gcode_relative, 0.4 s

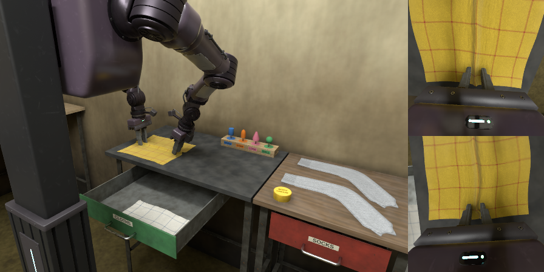R 506 59 816, 0 37 -93, 100 1 0, 19. L 507 258 814, 0 -11 -99, -100 0 0, 22. Base. Camera -430 -634 1327, 80 48 -36, 51 -86 1

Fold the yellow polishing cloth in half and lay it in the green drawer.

T1 G91 G1 X0.0 Y0.0 Z0.0 A0.0 B0.3 C-0.2 S13.5
T2 G91 G1 X0.8 Y0.1 Z0.1 A-0.1 B0.0 C0.2 S15.1
